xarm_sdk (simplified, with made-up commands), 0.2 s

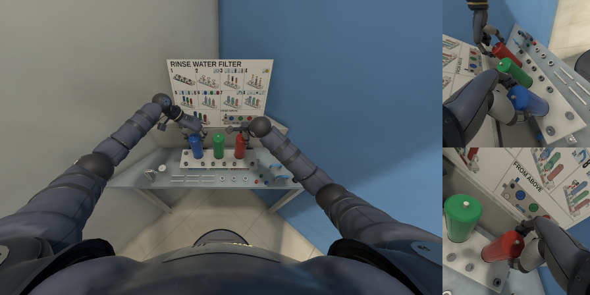R 568 -113 172, 0 -1 -100, 100 6 0, 44, tips 9 16 124, 23 78 125, 6 72 124, -11 43 56, -22 42 51. L 569 123 173, 0 0 -100, 6 100 0, 48, tips 23 -11 124, 24 -76 125, 4 -73 125, -10 -43 56, -22 -42 51. Base. Head 0 55. Camera 123 -2 736, 57 0 -82, 0 -100 0
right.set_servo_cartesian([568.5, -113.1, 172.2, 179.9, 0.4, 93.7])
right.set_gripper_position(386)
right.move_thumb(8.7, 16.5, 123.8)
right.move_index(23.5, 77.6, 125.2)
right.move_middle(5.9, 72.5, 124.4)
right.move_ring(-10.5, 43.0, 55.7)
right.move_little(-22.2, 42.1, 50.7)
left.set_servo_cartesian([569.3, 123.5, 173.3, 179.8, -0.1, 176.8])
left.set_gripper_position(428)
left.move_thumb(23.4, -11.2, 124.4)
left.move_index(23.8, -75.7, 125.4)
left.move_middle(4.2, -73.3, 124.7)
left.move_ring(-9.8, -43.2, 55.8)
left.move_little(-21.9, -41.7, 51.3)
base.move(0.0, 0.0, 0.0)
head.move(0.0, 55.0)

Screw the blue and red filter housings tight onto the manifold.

right.set_servo_cartesian([566.6, -106.3, 173.0, 180.0, 0.4, 85.7])
right.set_gripper_position(241)
right.move_thumb(28.7, 45.4, 116.8)
right.move_index(21.5, 59.7, 122.2)
right.move_middle(5.7, 65.4, 122.5)
right.move_ring(-10.7, 43.3, 55.6)
right.move_little(-21.8, 42.1, 50.6)
left.set_servo_cartesian([567.8, 123.5, 173.1, 179.9, -0.1, 175.5])
left.set_gripper_position(294)
left.move_thumb(5.7, -42.2, 117.3)
left.move_index(22.7, -60.0, 122.2)
left.move_middle(6.1, -62.0, 121.0)
left.move_ring(-9.9, -43.5, 55.6)
left.move_little(-21.3, -40.9, 52.0)
base.move(0.1, 0.0, 0.0)
